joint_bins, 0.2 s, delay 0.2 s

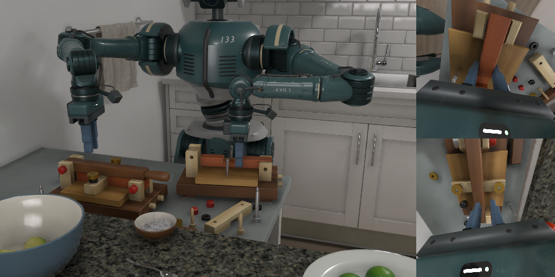R joints 98 27 -98 70 -81 88 -58, 568 -162 166, 0 1 -100, 98 18 0, 21. L joints 76 50 -85 128 79 -91 -2, 342 164 84, 0 0 -100, 98 18 0, 30. Torso joints 407. Base. Camera 1507 474 543, -90 -31 -31, -32 95 -1

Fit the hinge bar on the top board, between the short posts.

128 128 128 128 128 128 128 48 126 128 127 127 126 129 128 0 128 128 128 128
